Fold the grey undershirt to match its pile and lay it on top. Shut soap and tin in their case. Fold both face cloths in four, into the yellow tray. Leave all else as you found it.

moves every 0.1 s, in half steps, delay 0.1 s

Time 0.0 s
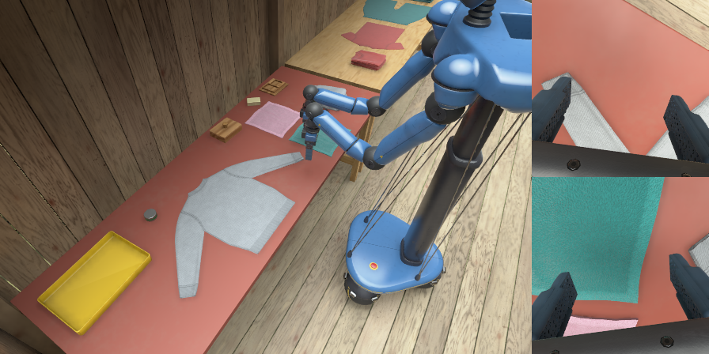C547 R547790613500600500472500404094e624738591 L544773553500600500472500404094e602738503

hold
B501501500
B503503501
B506507502
B509511502
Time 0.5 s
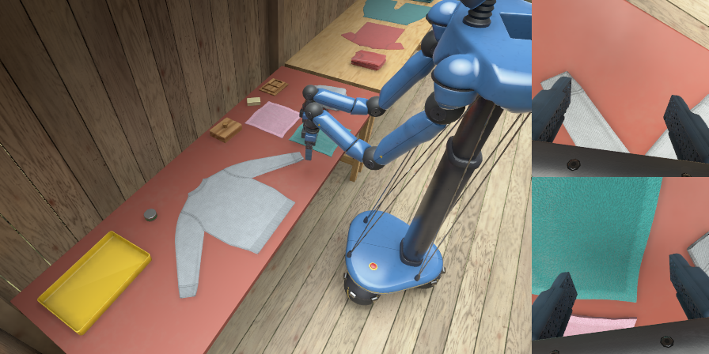C547 R546790613500600500472500404094e623738591 L543773552500600500472500404094e601738503

B513515503
B516518504
B518521505
B520523505
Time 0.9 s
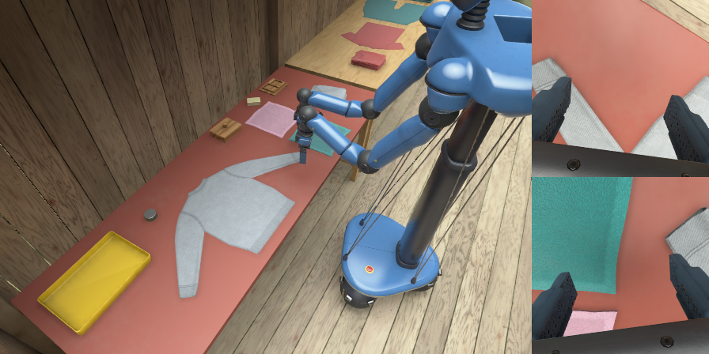C547 R537790606500600500473500404094e615738586 L535773546500600500473500404094e594738498

B523526505
B525529506
B527531507
B529533508
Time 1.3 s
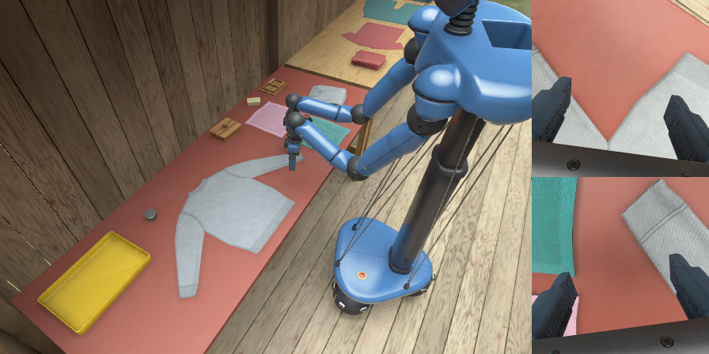C547 R523790596500600500475500403094e602738577 L521773535500600500475500403094e582738488

B531535508
B532537508
B533539508
B534540509
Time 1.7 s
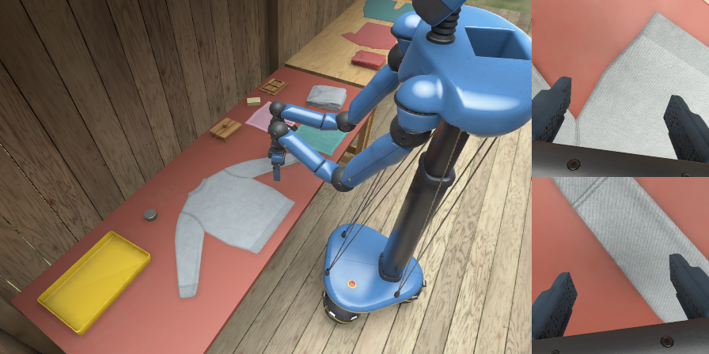C547 R503790580500600500477500403094e583738564 L503773520500600500477500403094e566738475

B535541509
B536541509
B536541509
R500500500 B536540509
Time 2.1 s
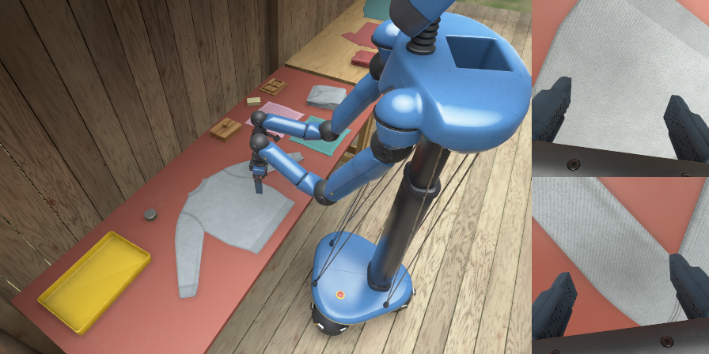C547 R481790563500600500480500402094e562738548 L483773502500600500480500402094e547738459

B535540509
B534540508
B533539508
B532537508
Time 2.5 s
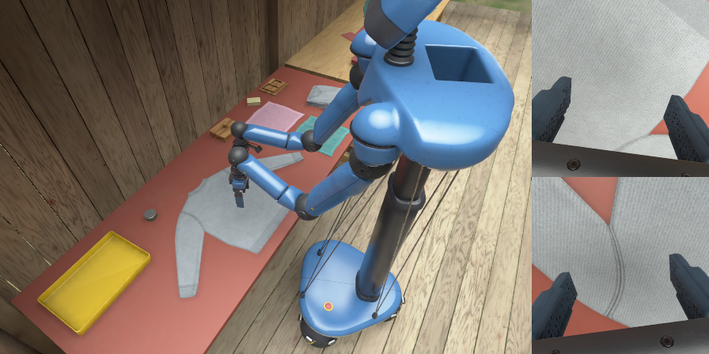C547 R460790545500600500482500402094e541738533 L464773484500600500482500402094e529738443

L502498499 B531535508
B530534508
B528532507
B525529506
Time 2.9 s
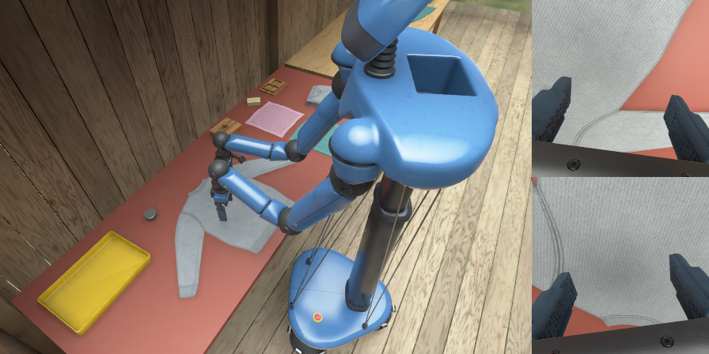C547 R442790528500600500485500401094e523738518 L447773468500600500485500401094e513738428

B523526506
B521524506
B518521505
B515518503
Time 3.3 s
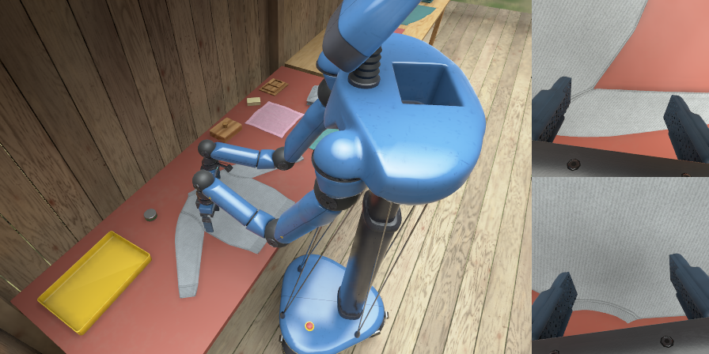C547 R430790516500600500487500401094e510738507 L435773456500600500487500401094e501738417

B513514503
B510511503
B507508502
hold
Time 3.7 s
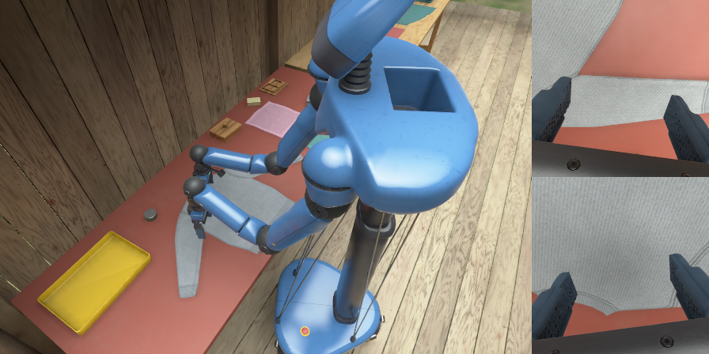C547 R423790510500600500487500401094e503738500 L429773449500600500488500401094e495738410

B501501500
hold
hold
hold
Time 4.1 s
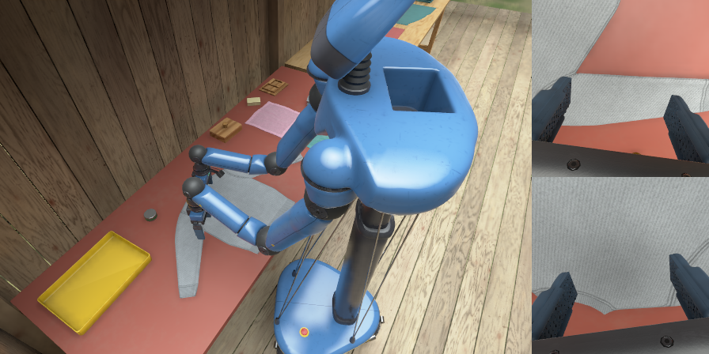C547 R423790509500600500487500401094e502738499 L429773449500600500488500401094e494738409

hold
R507498513 L493504481500498500494
R519494526500502500493 L486510462500494500484
R531492542 L481514447500490500500
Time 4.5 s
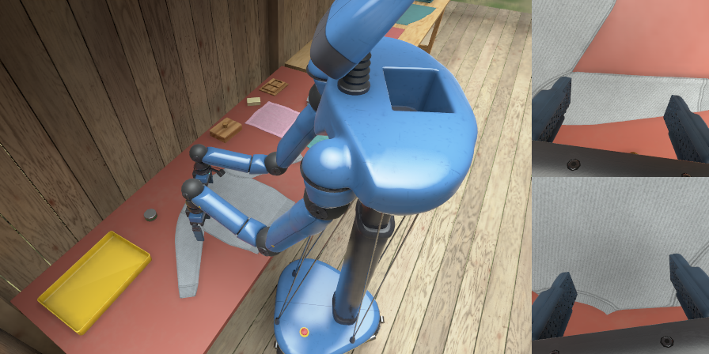C547 R424790511500600500487500401094e502739500 L428774446500600500489500401094e494739409

R536490553500504500488 L476518436500488500474
R542490560500504500500 L473522426500488500500
R544490563500504500483 L473526424500488500487
R547490565500506500500 L474528428500488500500
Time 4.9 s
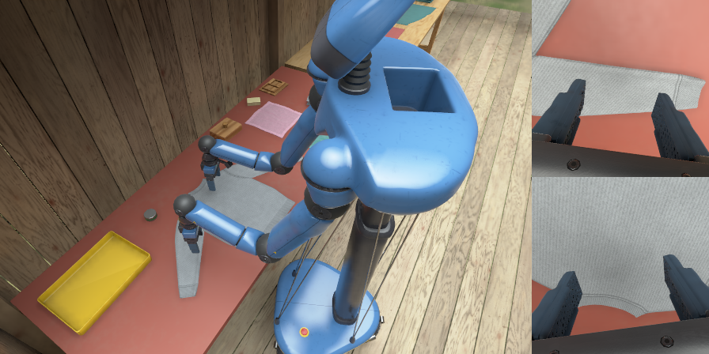C547 R432788523500600500485500401077e508741503 L422778431500600500498500400062e494740403

R547490565502506500496 L475528434498488500494
R547494565502506500500 L479528439499490502500
R547496565500506498495 L481528447500492502496
R549496564500506498500 L483528455500492500500
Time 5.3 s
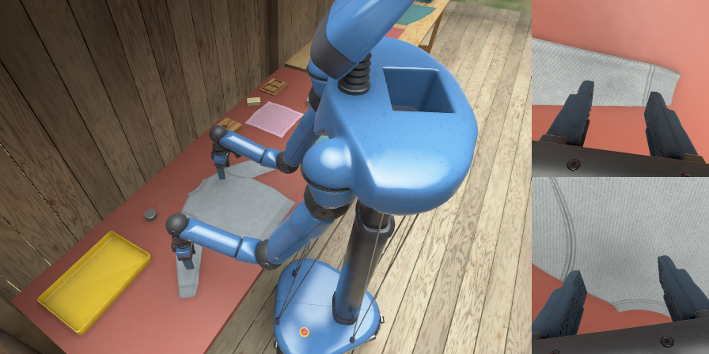C547 R442786538500600500480500402068e514743506 L417785417500600500506500400049e493740397

R548498562502506500496 L486528460500494500497
R548500562502508500500 L489530464498496500500
R550498562500508500495 L489532466498496500497
R554500559500508500500 L488532468500496500500
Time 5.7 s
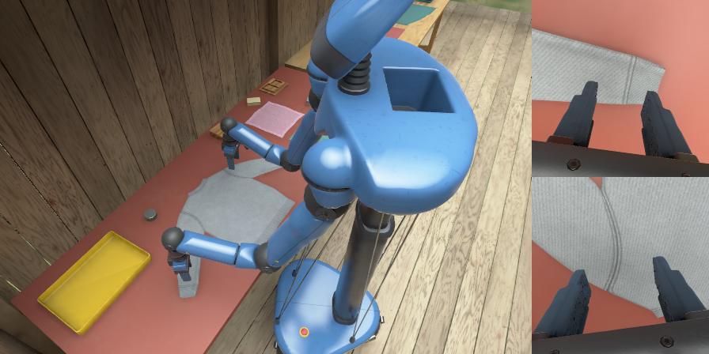C547 R453785552500600500475500403059e519744509 L414792408500600500510500401043e493740394

R556500558500510500496 L489532472500496500500
R556498558502510500500 L492534475500496502500
R555498556502510500497 L495536479
R554500553500510500500 L496534483500498500500
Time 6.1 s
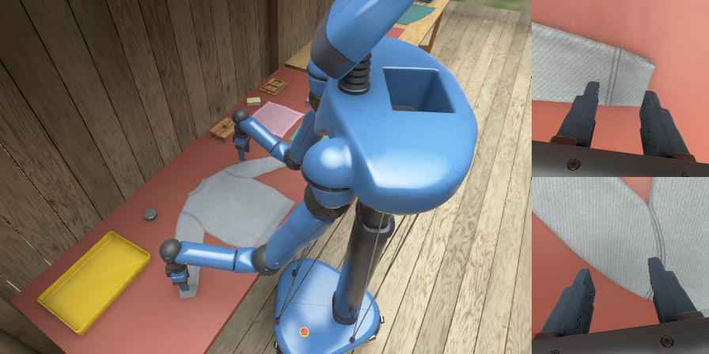C547 R465785565500600500468500405052e523745512 L412800402500600500513500401043e491740392

R549500548500510498500 L495530489500498500497
R538500538501508498500 L499524494
R528500528502506500500 L501518496
R516500515 L501510498
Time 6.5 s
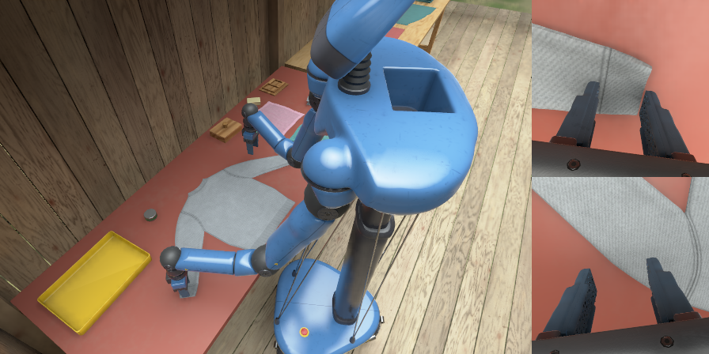C547 R475786574500600500462500408052e526745515 L411806400500600500514500401041e490740391

R505498503500500500497
R500498500500500500497
hold
R500500500
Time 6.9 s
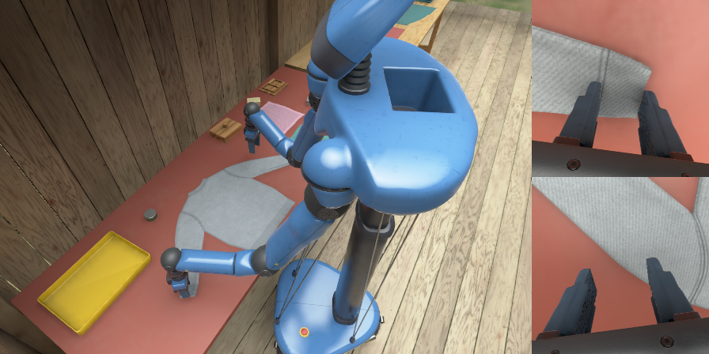C547 R476785575500600500461500408049e526745515 L411807400500600500514500401040e491740391

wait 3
L500500500
L499506502
L499512504
L500514506
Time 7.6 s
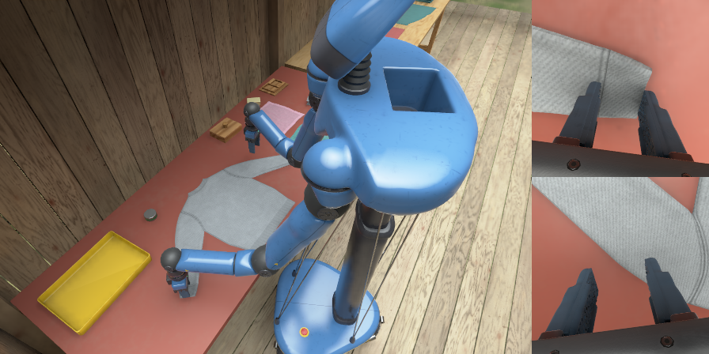C547 R476785575500600500461500408049e526745515 L411807400500600500514500401040e490740391

L500512506
L499508504
L500506500
L500506500
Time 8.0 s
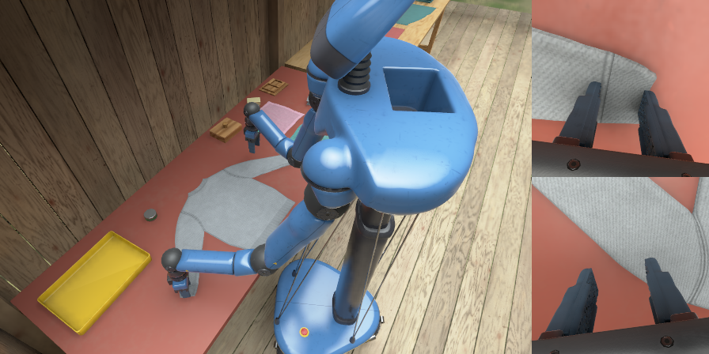C547 R476786575500600500461500408049e526745515 L411810401500600500514500401040e490739392

hold
L500506500
hold
L500506500500500500500
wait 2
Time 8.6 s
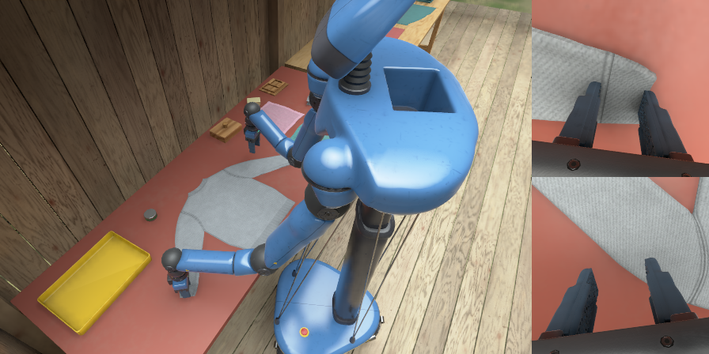C547 R477786575500600500461500408049e526745515 L411810401500600500514500401040e489739392

L500506500500500500494
L500506502
L499506504500500500490
L500506506
L499506506502500500490
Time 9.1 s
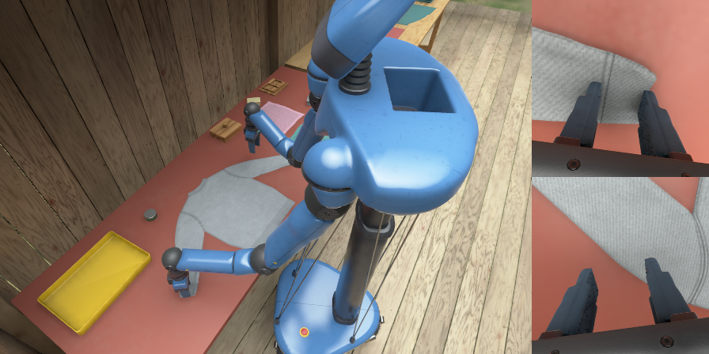C547 R476785575500600500461500408049e526745515 L411810402500600499514499401032e489739392

L501506504502500500494
L501506506500500500490
L501506506
L501506504502500500495
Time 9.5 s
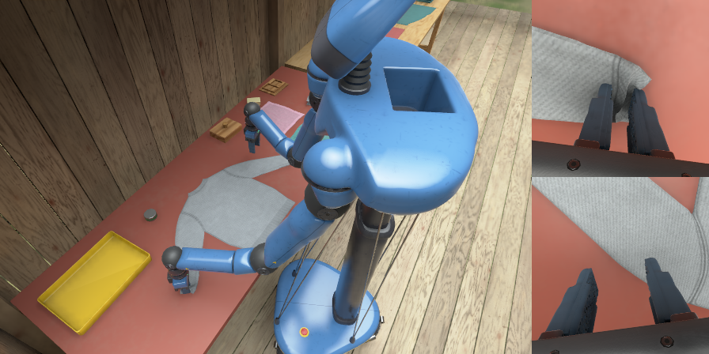C547 R476785575500600500461500408049e526745515 L411810403499600500514500401020e489739393

L501506504
L501506504500500498495
L500506506
L500506506500500500496
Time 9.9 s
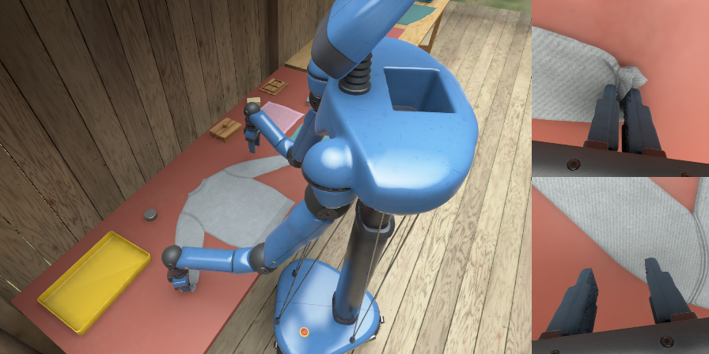C547 R476785575500600500461500408049e526745515 L411810404500600500514500401011e489739393

L501504506
L503504503
L501506504
L501506504
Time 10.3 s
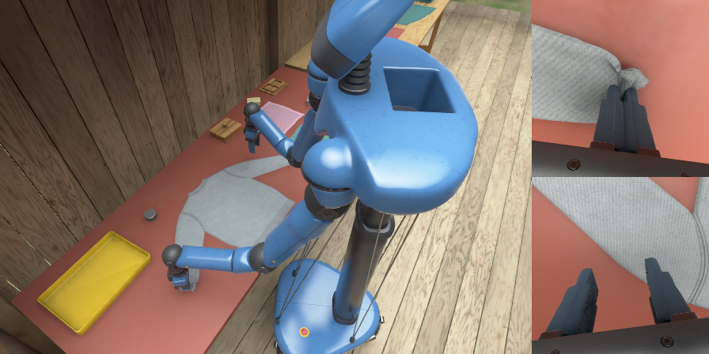C547 R476785575500600500461500408049e526745515 L410810405500600500514500401004e489739393

L503504503
hold
hold
hold
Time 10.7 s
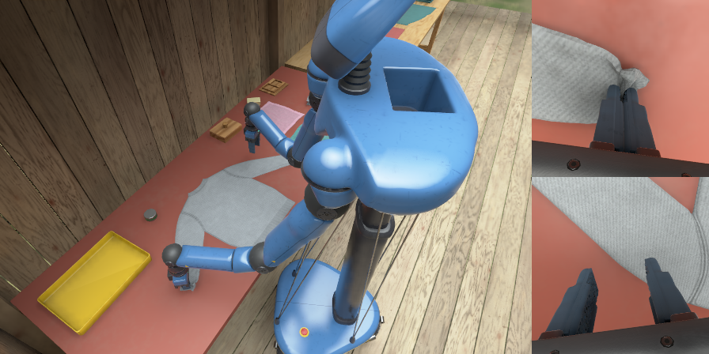C547 R476785575500600500461500408049e526745515 L410810405500600500514500401004e489739394

hold
L506494507502504500500
L514486515502508501500
L520474522503514505495
L525464527503516505500
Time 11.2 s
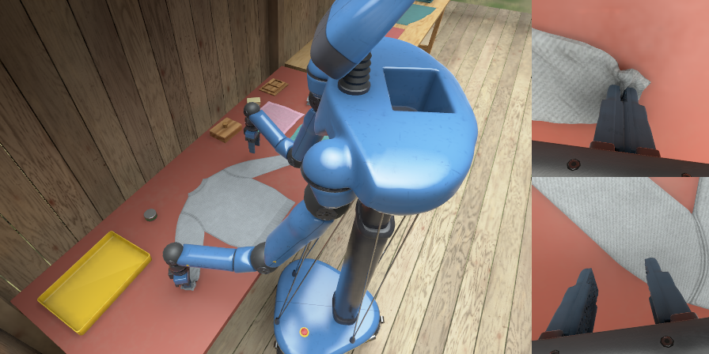C547 R476786575500600500461500408049e526745515 L412809407499600501511501401004e491740394

L528458530503518505500
L531456534504520507500
L531456534504522507500
L531458535504522507500
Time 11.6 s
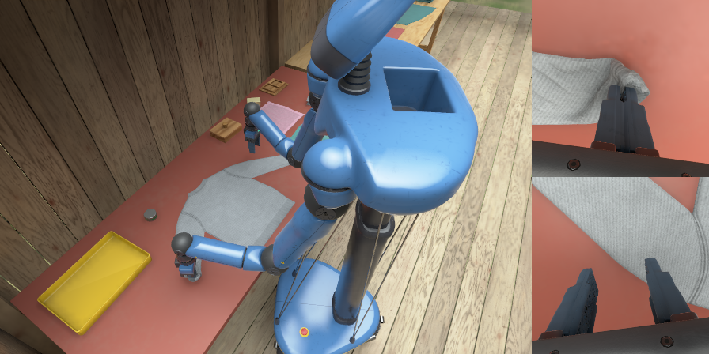C547 R476785575500600500461500408049e526745515 L418800414494600504497504400003e499743394

L531458535502520508500
L531458535502520508500
L532460537502522510500
L532462537500522510500
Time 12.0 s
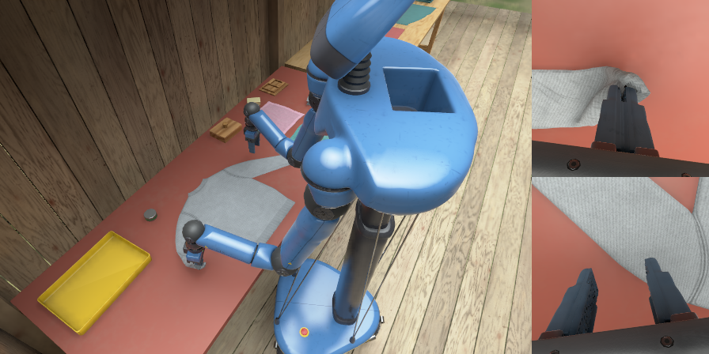C547 R476786575500600500461500408049e526745515 L425790421489599507481505402003e507745394

L534464539500524508500
L537464540500524508500
L537466540499524511500
L537470540497524511500
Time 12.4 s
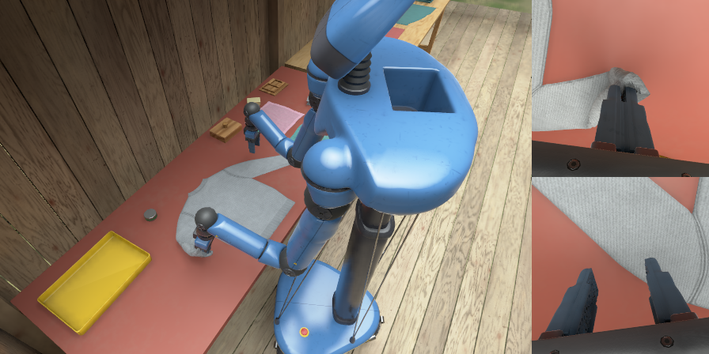C547 R476785575500600500461500408049e526745515 L432782430483598510464503407003e513747394

L538476544497526511500
L538480546497526511500
L540484546497526511500
L543486547494528510500
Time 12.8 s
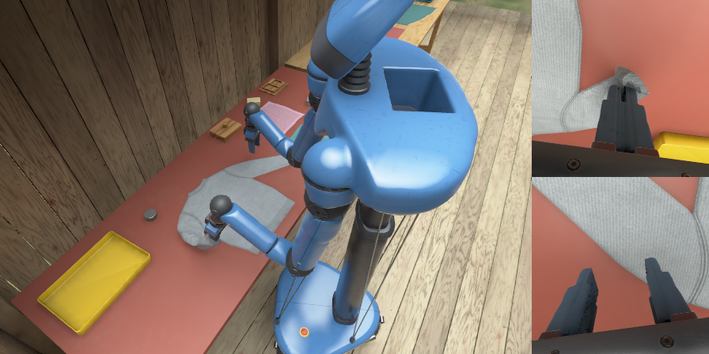C547 R476786575500600500461500408049e526745515 L441776440476596511446496416003e519748394

L543494547492528510500
L541502548492526510500
L541508548492526508500
L543512547490526509500
